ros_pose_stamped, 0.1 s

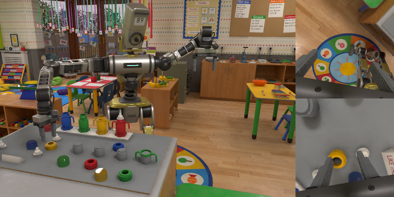R 483 -469 90, 0 1 -100, 78 -63 -1, 50. L 337 386 371, 0 0 -100, 0 -100 0, 110. Base. Camera 1593 -222 571, -94 20 -27, 21 98 0
right_pose: {position: {x: 0.4829, y: -0.4690, z: 0.0904}, orientation: {x: -0.902, y: -0.431, z: 0.000, w: 0.003}}
right_gripper: {position: 0.0502}
left_pose: {position: {x: 0.3371, y: 0.3859, z: 0.3705}, orientation: {x: 1.000, y: 0.000, z: 0.000, w: 0.000}}
left_gripper: {position: 0.1100}
base: {forward: 0.0000, left: 0.0000, turn_left: 0.000}

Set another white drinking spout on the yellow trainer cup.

right_pose: {position: {x: 0.4940, y: -0.5085, z: 0.0794}, orientation: {x: -0.902, y: -0.431, z: 0.000, w: 0.001}}
left_pose: {position: {x: 0.3374, y: 0.3858, z: 0.3703}, orientation: {x: 1.000, y: 0.000, z: 0.000, w: 0.000}}
